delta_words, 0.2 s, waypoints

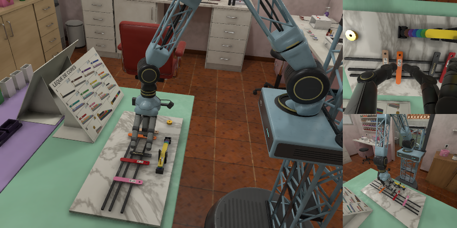R -63 715 930, 0 100 0, -15 0 -99, 12, tips 0 -19 176, 30 122 159, 0 16 178, -30 124 157. Camera 778, 3 56 83, 100 -5 0

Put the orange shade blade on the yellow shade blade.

R right 1 down 1 tipaway 0 open 1t500500500i500502498m500500500r500499501
